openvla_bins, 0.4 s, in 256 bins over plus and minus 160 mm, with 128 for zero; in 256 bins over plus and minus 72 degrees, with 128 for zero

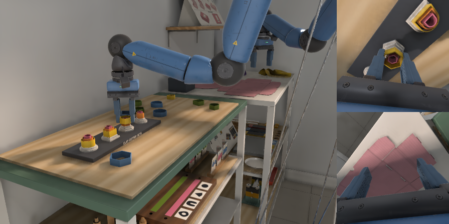R 462 -238 1438, 2 96 28, -89 15 -43, 94. L -137 20 926, 2 96 28, -100 3 -3, 34. Base. Camera 335, -2 -96 -28

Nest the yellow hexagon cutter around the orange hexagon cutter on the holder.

128 128 128 128 128 128 255 128 137 131 128 128 128 80 128 128 128
